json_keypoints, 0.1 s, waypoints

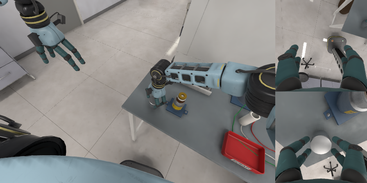R 472 35 59, -1 0 -100, -73 -69 1, 56, tips 20 -36 130, 19 36 131, -19 36 131, -19 -36 131. L 378 390 316, 0 0 -100, 0 -100 0, 112, tips 19 66 131, 19 -66 131, -19 -66 131, -19 66 131. Base. Camera 123 24 617, 55 17 -82, 29 -96 0
{"right": {"points": [472.2, 34.9, 179.1, 499.0, 60.6, 58.9, 444.1, 8.7, 59.3], "thumb": [19.6, -36.1, 130.4], "index": [18.6, 35.7, 130.8], "middle": [-18.6, 35.7, 130.5], "ring": [-18.6, -35.9, 130.7]}, "left": {"points": [378.1, 390.0, 436.0, 377.9, 323.9, 316.2, 377.9, 455.6, 315.9], "thumb": [18.6, 66.1, 131.0], "index": [18.6, -66.1, 131.0], "middle": [-18.6, -66.1, 131.0], "ring": [-18.6, 66.1, 131.0]}, "base": [0.0, 0.0, 0.000]}

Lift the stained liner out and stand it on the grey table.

{"right": {"points": [473.0, 32.0, 213.5, 501.5, 57.0, 93.3, 442.8, 6.5, 93.8], "thumb": [18.5, -36.9, 130.6], "index": [18.6, 37.3, 130.8], "middle": [-18.6, 36.2, 130.5], "ring": [-18.6, -36.4, 130.7]}, "left": {"points": [377.7, 389.9, 436.1, 377.6, 323.9, 316.1, 377.6, 455.6, 316.0]}, "base": [0.1, 0.4, 0.000]}
